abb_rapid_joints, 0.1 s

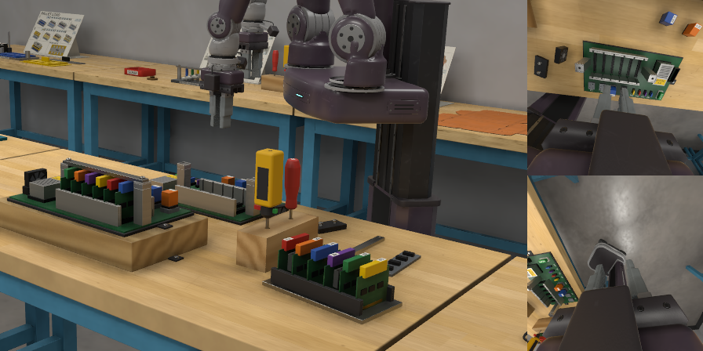R joints 72 -2 39 108 0 35 -23, 156 -477 1128, 0 0 -100, -75 -66 0, 40. L joints -33 13 32 111 1 23 72, 323 13 1076, 1 -1 -100, 64 -77 1, 18. Torso joints 869. Base. Camera 624 1849 1415, -21 -95 -24, -98 21 4
T_ROB_R: MoveAbsJ [71.7,-1.5,39.2,107.5,0.4,34.9,-23.5], vmax, fine, tool0;
T_ROB_R: g_MoveTo 39.8;
T_ROB_L: MoveAbsJ [-33.3,13.2,31.9,111.5,1.1,22.7,71.8], vmax, fine, tool0;
T_ROB_L: g_MoveTo 17.9;
Set_torso [868.7];
Set_base [0.0,0.0,0.0];

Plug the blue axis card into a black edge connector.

T_ROB_R: MoveAbsJ [71.7,-1.5,39.2,107.6,0.3,34.8,-23.4], vmax, fine, tool0;
T_ROB_L: MoveAbsJ [-24.7,5.2,32.2,119.6,-0.4,23.1,63.9], vmax, fine, tool0;
Set_base [0.0,-0.1,0.0];
